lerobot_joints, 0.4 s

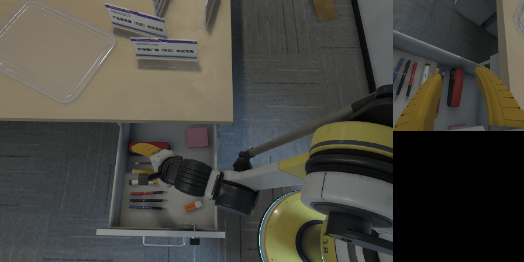R joints 17 56 164 -10 46 -42, 674 -234 199, 62 -32 -71, 27 -76 59, 62. Torso joints 33. Camera 495 -29 1028, 2 -34 -94, -100 -2 -1
{"j1.pos": 17.2, "j2.pos": 56.0, "j3.pos": 164.3, "j4.pos": -10.0, "j5.pos": 46.1, "j6.pos": -42.5, "grip.pos": 56, "t1.pos": 33.0}

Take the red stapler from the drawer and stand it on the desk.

{"j1.pos": 21.4, "j2.pos": 64.8, "j3.pos": 164.8, "j4.pos": -2.2, "j5.pos": 45.7, "j6.pos": -35.2, "grip.pos": 56, "t1.pos": 32.9}
